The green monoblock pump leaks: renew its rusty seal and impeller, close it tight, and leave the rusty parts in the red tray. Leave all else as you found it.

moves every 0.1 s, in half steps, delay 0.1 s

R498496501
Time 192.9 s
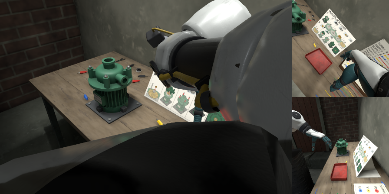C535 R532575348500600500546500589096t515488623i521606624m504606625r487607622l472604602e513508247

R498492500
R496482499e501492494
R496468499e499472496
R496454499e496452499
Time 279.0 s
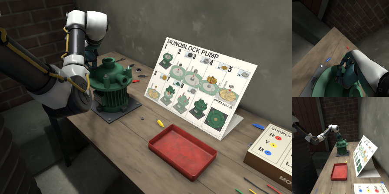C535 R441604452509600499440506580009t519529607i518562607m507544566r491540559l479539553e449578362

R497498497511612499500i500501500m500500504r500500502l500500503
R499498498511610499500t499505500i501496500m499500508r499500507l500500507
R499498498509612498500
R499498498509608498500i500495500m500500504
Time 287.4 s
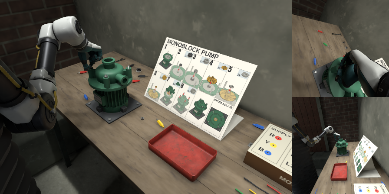C535 R441603452507600500530498595004t517533606i518559608m506543573r490540565l479539559e428585355

R497496497505572497500t501502499i501496498m500500499r500500499l500500499
R498498500500524498500t501505497i502493496m500500497r500500497l500500497
R498498500496472499500t501508496i502492495
R499500498494428499500m500500497r500500497l501501497
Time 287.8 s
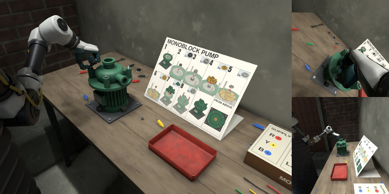C535 R441603452508600500562495579002t518533606i519557607m506543572r490540563l479539557e417583358

R498498500492402500500t501509496i501492497m500500497r500500497
R498498500490390500500m500500497l501501498
R498500501490390500500m500500497r500500497l500500498
R498500500490390500500m500500497l500500498
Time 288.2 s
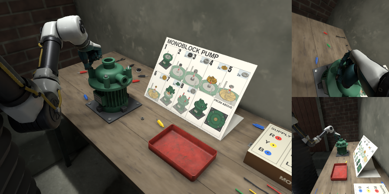C535 R441603452509600500496501600002t518534606i520557607m506543568r490540560l479540555e431584355

R496500499489388501500
R496500499489386501500m500500497r500501498l500501498
R496500499489380501500
R496500499489392501500
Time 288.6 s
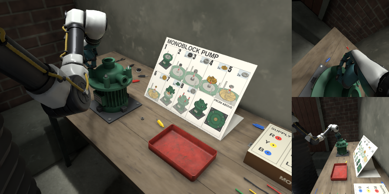C535 R441603452510600500425508565002t518534606i520557607m506543565r490541558l479541552e448578362

R498500500491412502500t501509495m500501498r500501499l500501499
R499500498495440503500
R499500498498472501500
Rm500501500r499501499
